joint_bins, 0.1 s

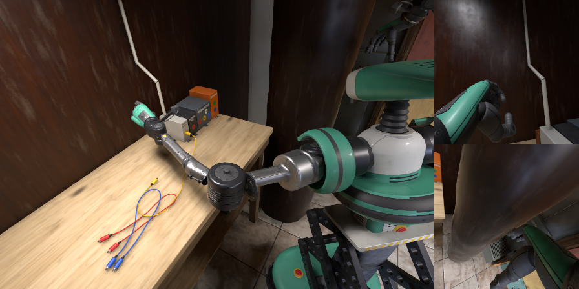R joints 157 51 -86 100 -76 105 -129, 422 -188 397, 0 0 -100, 100 0 0, 96, tips 15 -12 123, 21 106 124, 4 106 125, -13 107 122, -28 104 102. L joints 85 109 -73 81 6 3 123, 500 749 238, 87 4 -50, -35 -65 -68, 14, tips 17 -26 107, 17 -68 107, 6 -43 74, -10 -40 66, -21 -39 60. Torso joints 161. Base. Camera -368 562 678, 79 -9 -61, -16 -99 -6

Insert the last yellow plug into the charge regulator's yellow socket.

128 128 128 128 128 128 128 255 128 128 128 128 128 128 128 128 128 128 128 128 128 128 128 130 132 127 122 106 148 131 39 128 128 128 128 128 128 128 128 128 128 128 128 128 128 128 128 128 128 128
